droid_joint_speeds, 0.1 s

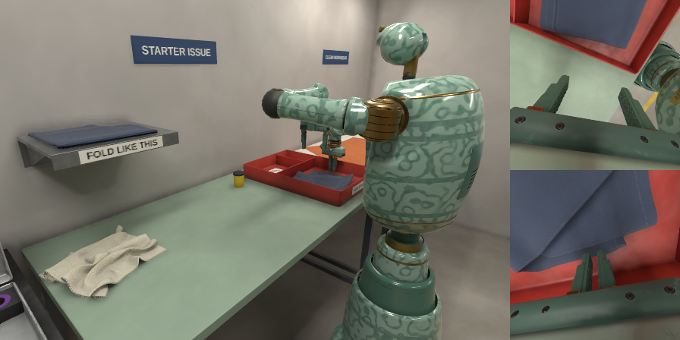R joints 53 55 -60 97 97 -102 -20, 466 -331 42, 1 0 -100, 100 -2 1, 10. L joints 103 16 -90 108 131 -109 45, 390 11 239, 0 0 -100, -99 -14 0, 77. Torso joints 335. Base. Camera -217 1080 554, 62 -71 -32, -76 -65 -1

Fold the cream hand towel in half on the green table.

[0.29, 0.08, -0.05, 0.27, 0.38, -0.35, 0.63, 0.86, 0.02, 0.22, -0.09, 0.15, -0.11, 0.14, 0.34, 0.30, 0.000, 0.000, 0.000, 0.00]
